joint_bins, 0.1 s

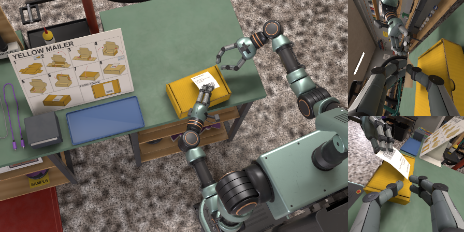R joints 33 -2 66 57 -94 -13, 585 -21 985, -1 85 -52, 93 19 31, 11, tips 0 -14 144, 12 14 146, -12 15 146. L joints -14 0 108 78 -46 -64, 505 73 988, 70 -71 -11, -26 -11 -96, 0, tips 0 7 144, 12 -4 146, -12 -5 146. Torso joints 792. Base. Camera -38 529 2583, 29 -17 -94, -41 -91 4

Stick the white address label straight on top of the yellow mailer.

128 128 128 128 128 128 0 128 134 126 128 123 127 128 124 127 128 128 128 128 128 128 0 128 128 128 128 128 128 128 128 128 128 128 128 128
